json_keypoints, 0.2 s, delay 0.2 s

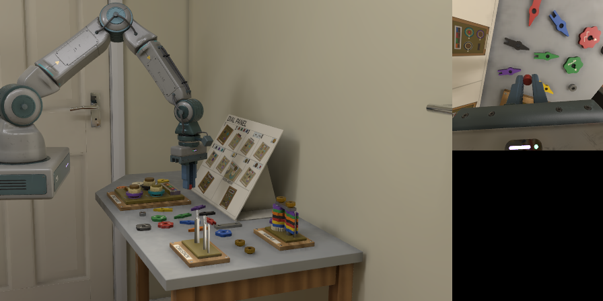R 551 3 91, 1 -1 -100, -76 -65 0, 15. Base. Camera 448 -1768 513, 12 98 -18, 99 -12 1
{"arm": {"points": [549.9, 3.7, 211.0, 563.8, 14.2, 91.0, 537.4, -8.1, 91.0]}, "base": [0.0, 0.0, 0.000]}

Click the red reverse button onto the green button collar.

{"arm": {"points": [474.7, 101.4, 222.4, 482.3, 107.3, 102.3, 467.3, 93.7, 102.4]}}
